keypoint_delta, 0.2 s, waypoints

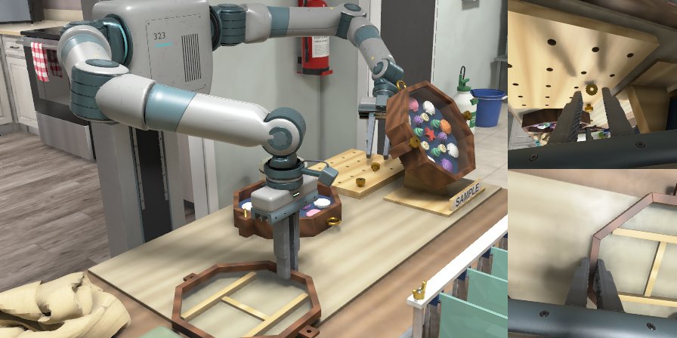R 36 528 913, 0 100 0, -67 0 -74, 11. L 306 500 1449, -23 68 -69, 95 0 -32, 33. Base. Camera 566, -2 34 94, 100 5 0

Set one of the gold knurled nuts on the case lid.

R500492500492500491507500508 L497506493 B500500500
